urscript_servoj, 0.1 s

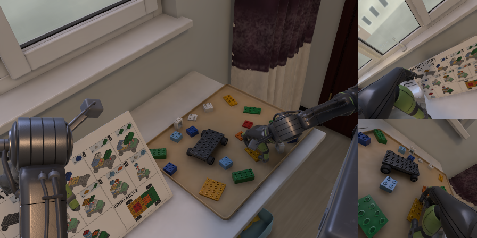R joints 6 65 -37 135 14 -85 86, 347 -303 9, -1 0 -100, 88 -48 -1, 30, tips 16 16 108, 16 78 108, 6 44 69, -10 40 61, -21 39 55. L joints 95 48 -59 97 70 -98 42, 533 248 365, 0 0 -100, -100 0 0, 96, tips 15 12 123, 21 -106 124, 4 -106 125, -13 -107 122, -28 -104 102. Torso joints 371. Base. Camera 116 385 835, 45 -59 -67, -84 -53 -9
servoj([0.1006, 1.1266, -0.6517, 2.3628, 0.2491, -1.4911, 1.5013]) # right
rq_move(176) # right
set_thumb([0.016, 0.016, 0.108]) # right
set_index([0.016, 0.078, 0.108]) # right
set_middle([0.006, 0.044, 0.069]) # right
set_ring([-0.010, 0.040, 0.061]) # right
set_little([-0.021, 0.039, 0.055]) # right
servoj([1.6544, 0.8396, -1.0378, 1.6927, 1.2190, -1.7029, 0.7313]) # left
rq_move(0) # left
set_thumb([0.015, 0.012, 0.123]) # left
set_index([0.021, -0.106, 0.124]) # left
set_middle([0.004, -0.106, 0.125]) # left
set_ring([-0.013, -0.107, 0.122]) # left
set_little([-0.028, -0.104, 0.102]) # left
set_torso([0.371])
set_base([0.000, 0.000, 0.0000])

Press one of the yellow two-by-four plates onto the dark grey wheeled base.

servoj([0.1214, 1.1308, -0.6354, 2.3865, 0.2798, -1.5227, 1.4913]) # right
rq_move(215) # right
set_thumb([0.016, 0.026, 0.105]) # right
set_index([0.017, 0.069, 0.105]) # right
set_middle([0.006, 0.044, 0.066]) # right
set_ring([-0.010, 0.040, 0.059]) # right
set_little([-0.020, 0.040, 0.053]) # right
set_base([0.000, 0.000, 0.0001])
